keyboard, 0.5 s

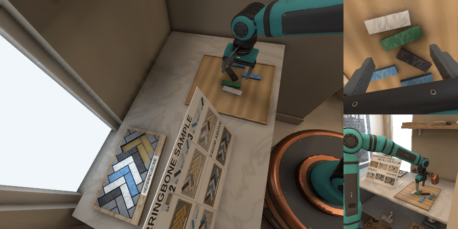R 188 574 484, 0 100 -1, -88 0 47, 90. Base. Camera 649, -13 88 47, 99 14 0

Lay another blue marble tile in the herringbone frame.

> d59 f25 w17 q3
